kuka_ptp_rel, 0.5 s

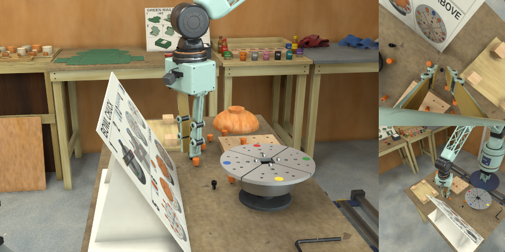R joints -7 54 70 0 56 -23, 987 121 42, 0 0 -100, 50 -87 0, 27. Torso joints 30. Base. Camera 1117 1251 507, -11 -94 -34, -99 11 -1

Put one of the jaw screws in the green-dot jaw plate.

PTP_REL {A1 0.02, A2 0.11, A3 0.00, A4 0.00, A5 -0.07, A6 -0.02}
GRIP(0.0)
